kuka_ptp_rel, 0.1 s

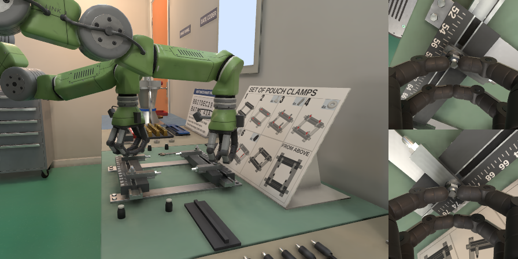R joints -11 29 37 22 33 -105 -2, 628 -95 58, 0 0 -100, 69 72 0, 8, tips 18 -12 130, 18 12 131, -18 6 130, -18 -6 129. L joints -24 -27 53 79 131 132 7, 395 62 56, 0 0 -100, 85 52 0, 8, tips 19 12 130, 18 -12 131, -18 -6 130, -18 6 130. Torso joints 764. Base. Camera 323 -712 273, 33 93 -18, 94 -34 1

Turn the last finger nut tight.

R: PTP_REL {A1 0.10, A2 -1.17, A3 2.25, A4 -1.43, A5 -0.09, A6 0.27, A7 11.46}
R: GRIP(0.0)
L: PTP_REL {A1 -0.29, A2 -1.40, A3 1.56, A4 -0.63, A5 0.55, A6 -0.78, A7 -10.84}
L: GRIP(0.0)
